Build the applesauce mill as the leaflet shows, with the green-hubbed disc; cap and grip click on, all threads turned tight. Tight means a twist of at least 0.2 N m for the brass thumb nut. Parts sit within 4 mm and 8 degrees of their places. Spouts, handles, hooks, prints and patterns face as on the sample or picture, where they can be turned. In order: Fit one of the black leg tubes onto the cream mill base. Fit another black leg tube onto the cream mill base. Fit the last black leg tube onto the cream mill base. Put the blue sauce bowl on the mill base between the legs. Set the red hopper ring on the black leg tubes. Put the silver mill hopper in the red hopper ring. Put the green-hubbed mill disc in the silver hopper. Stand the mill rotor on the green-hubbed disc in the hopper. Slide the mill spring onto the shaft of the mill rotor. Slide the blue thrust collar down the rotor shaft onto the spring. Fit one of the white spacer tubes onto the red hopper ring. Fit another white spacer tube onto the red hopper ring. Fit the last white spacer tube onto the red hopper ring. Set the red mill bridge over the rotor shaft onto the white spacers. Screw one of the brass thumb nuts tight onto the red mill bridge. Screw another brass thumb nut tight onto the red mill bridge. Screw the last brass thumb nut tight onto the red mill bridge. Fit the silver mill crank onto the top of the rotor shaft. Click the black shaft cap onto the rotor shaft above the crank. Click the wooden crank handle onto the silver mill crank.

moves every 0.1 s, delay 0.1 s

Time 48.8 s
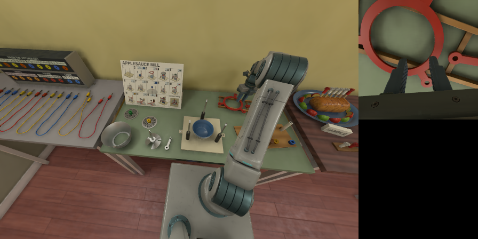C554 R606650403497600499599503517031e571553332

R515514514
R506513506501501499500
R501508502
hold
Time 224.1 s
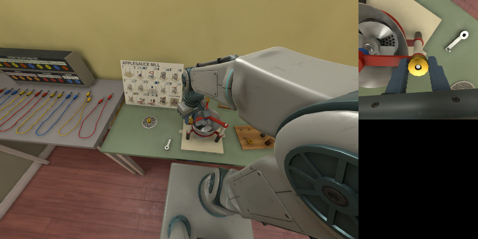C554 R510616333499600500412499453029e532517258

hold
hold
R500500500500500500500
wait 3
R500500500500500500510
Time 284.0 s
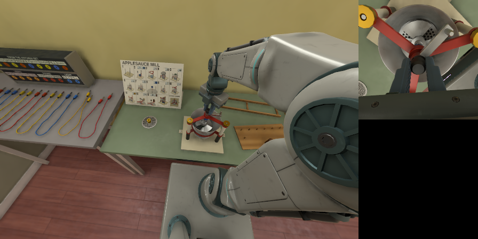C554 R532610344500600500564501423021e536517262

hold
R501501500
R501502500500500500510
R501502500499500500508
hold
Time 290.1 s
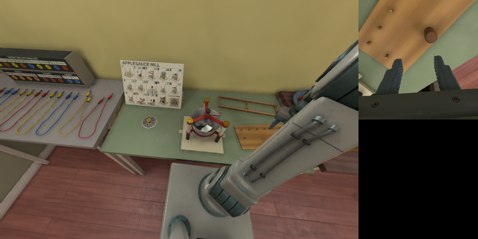C554 R619631328499600500577501436046e562522285

R511535498
R504525499
R501516500
R500507500
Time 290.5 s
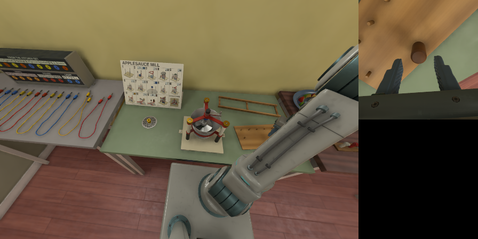C554 R625645327499600500577501437046e571526291

hold
hold
hold
R500503500
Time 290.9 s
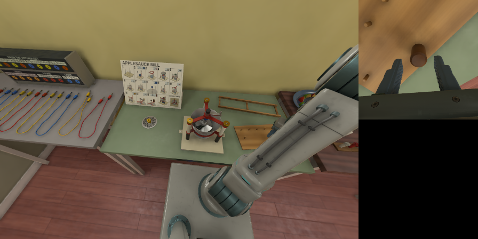C554 R625647327499600500577501437046e572527292

R499507499
R499513499500500499500
R499518499
R499519499
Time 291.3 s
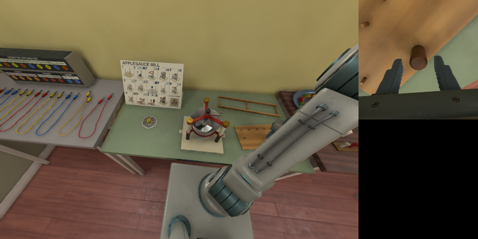C554 R625650327500600500577500437046e573528293

R500517500
R500511500
R500506500
R500502500
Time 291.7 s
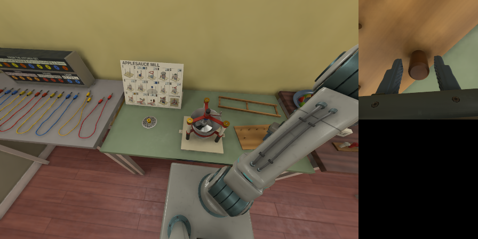C554 R625656326500600500578500437046e576530296

hold
R500500500500500500471
R500500500
hold
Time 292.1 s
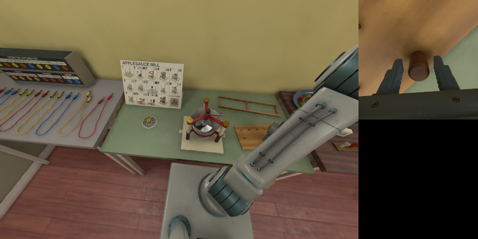C554 R625657326500600500577500437027e577530296

hold
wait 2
R500496500
R499490500
R493480501
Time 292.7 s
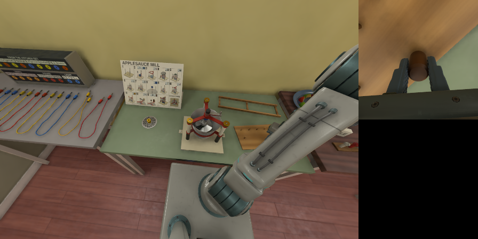C554 R625656326500600500577500437026e576530296

R485473503500499500500
R472468506500497500500
R463467509500497500500
R457466510500497500500
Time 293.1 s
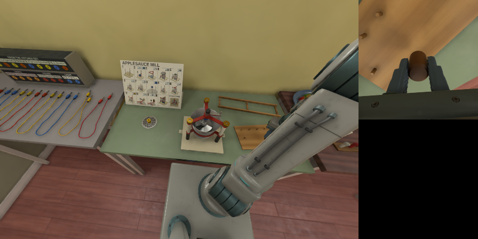C554 R617645328501600500579500439026e568525291

R457465510500497501500
R457465509500496501500
R457465509500496501500
R456465510500497500500
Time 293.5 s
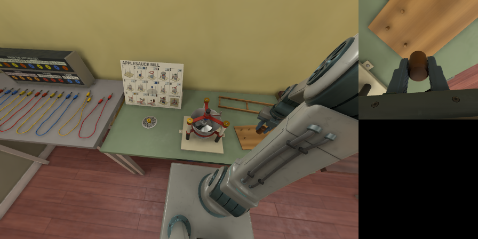C554 R597629333500600501582500443026e550518278

R456465510500497500500
R456465510500497501500
R457465510500496501500
R457465510500497501500
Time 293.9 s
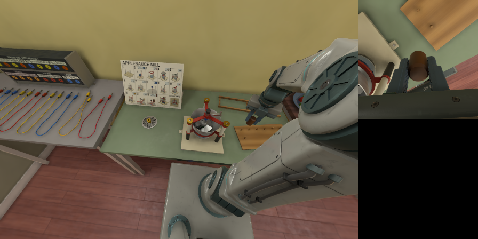C554 R581616336500600501584500446026e543517269

R457465510500497500500
R457465510500497500500
R457466509499496501500
R460468509499497501500
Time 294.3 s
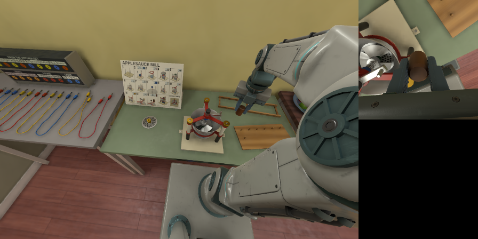C554 R561600340500600500587500451026e536517259

R464472508500497500500
R471481507
R478491505500498501500
R488502503500499501500
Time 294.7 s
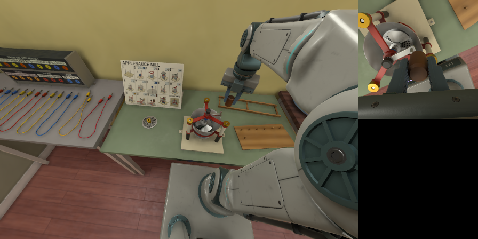C554 R549591343500600500589500454026e535517257

R495508502
R498507500
hold
hold
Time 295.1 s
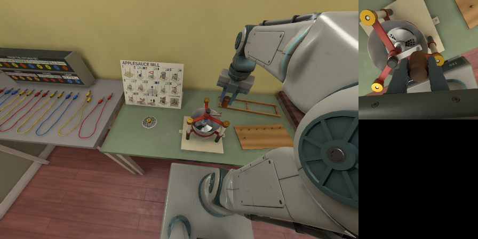C554 R547594343500600500589501454026e535517257

hold
R500505500
R500511498
R499517498500500499500
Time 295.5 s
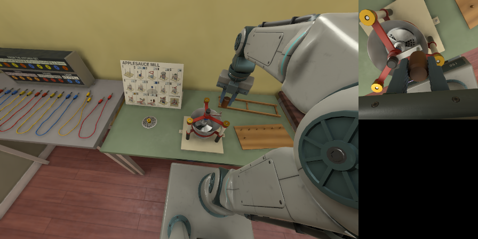C554 R547595343500600500589501454026e535517258

R498519498
R498518499
R500514499
R501513500
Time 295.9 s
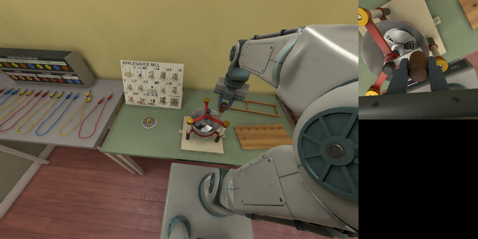C554 R547603342500600500589500454026e536517259

R501513500
R501512500
R502508500
R501504500
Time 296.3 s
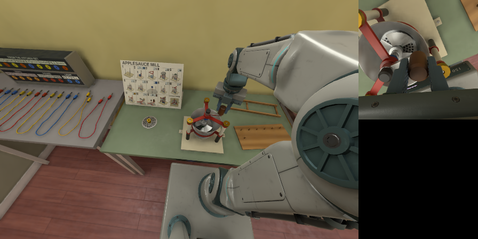C554 R547607342500600500589500454026e536517260

R501501500
hold
hold
R500500500500500500513
hold
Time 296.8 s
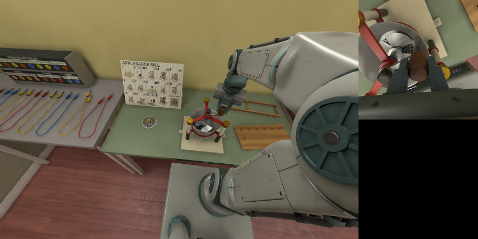C554 R547608342500600500589500454027e536517261

hold
hold
R500497500
R500492500
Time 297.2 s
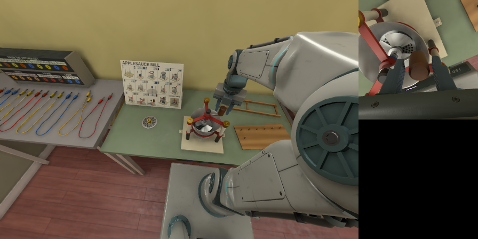C554 R547608342500600500589500454039e536517260

R500489499500500502500
R500489499501500504500
R501492500503500506540
R501497500505500509500
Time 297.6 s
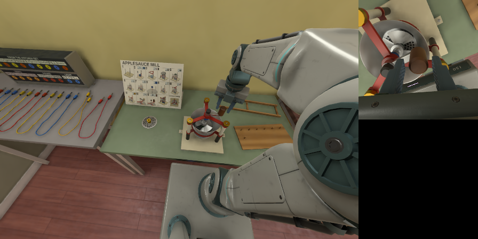C554 R547603342496600502589505454039e536517258

R501502499507500513500
R502505499508500516500
R501505499509500518500
R501505500509500518500
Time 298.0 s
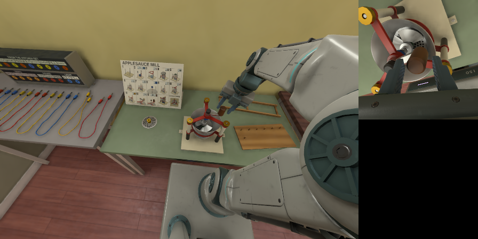C554 R548604342478597511586525455056e536517256

R500504500510500518500
R500505501510500519500
R499505501509500519500
R499505501509500518500
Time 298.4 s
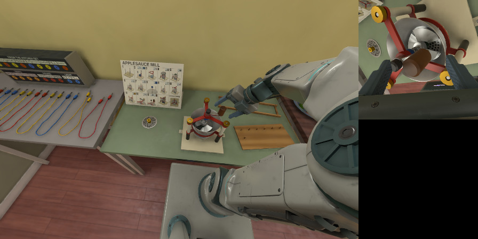C554 R548606342454585524576552460079e538517257

R498504501510500518500
R498503501510500518500
R498502501509500518500
R497502501509500518500
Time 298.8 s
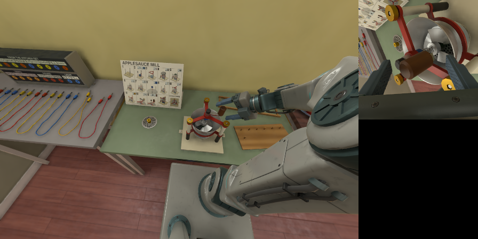C554 R547608343434567534559574469079e542517264

R497502501510500519500
R497501502510500519500
R497500502509500518500
R497500501509501518500
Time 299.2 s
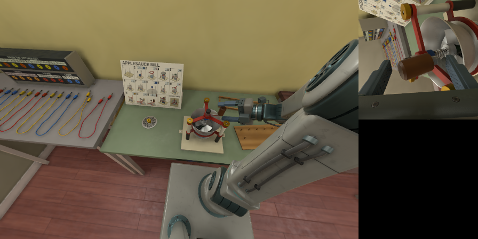C554 R546608343420543542538590480079e549518276

R498500501509501518500
R499499502510501518500e529513532
R498499501509500517500
R499499501508501515500
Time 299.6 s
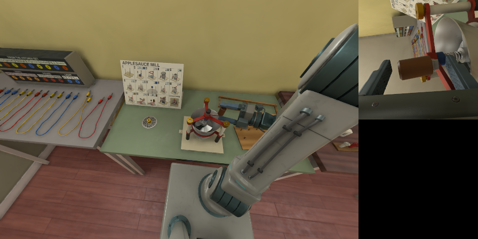C554 R545608344413512548511599494079e562524292

R499499501506500511500
R499499500504500508500
hold
R499500500501500502500
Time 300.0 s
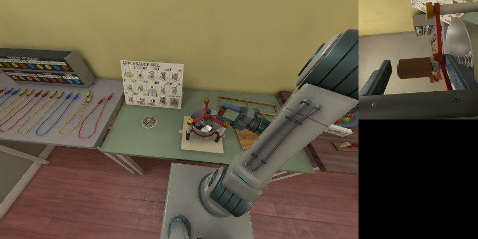C554 R545608344412499548499600500079e566527298

R499500500500499500460
R500500499500498500460
R500500499500498500472
hold
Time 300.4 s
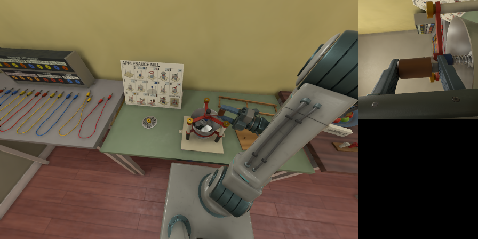C554 R545608344412498547498600500054e567528298

hold
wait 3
R500500500500500500526
hold
hold
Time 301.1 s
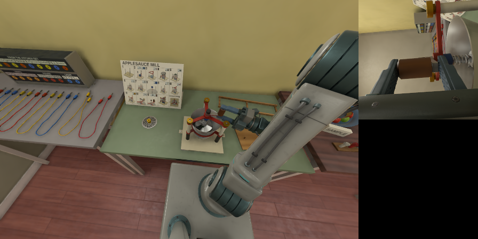C554 R545608344412498547498600500080e567528299

hold
R501500499
R505500497
R512500494
R522500489
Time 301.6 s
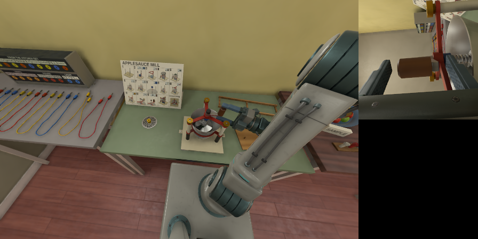C554 R545608343412498547498600500080e568528299

R530500485
R534501482
R532501483
R524501487
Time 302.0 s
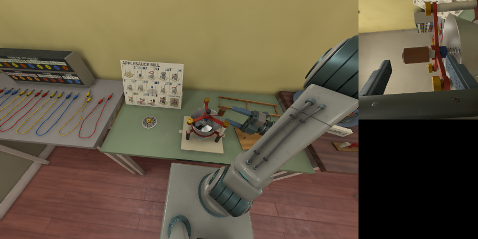C554 R556608338412498547498600500080e573529298

R515500492
hold
R502500499
hold
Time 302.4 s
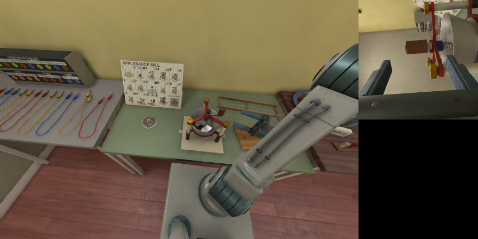C554 R564608334412498547498600500080e577531297

hold
hold
hold
hold
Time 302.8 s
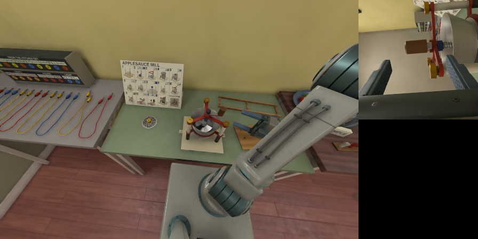C554 R564608334411498547498600500080e577531297

hold
hold
hold
hold
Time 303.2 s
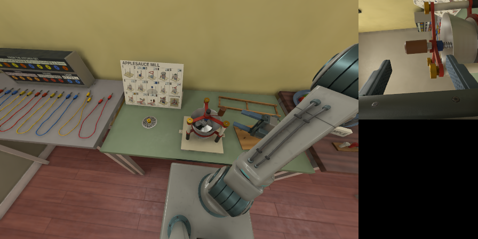C554 R564608334411498547498600500080e577531297

done
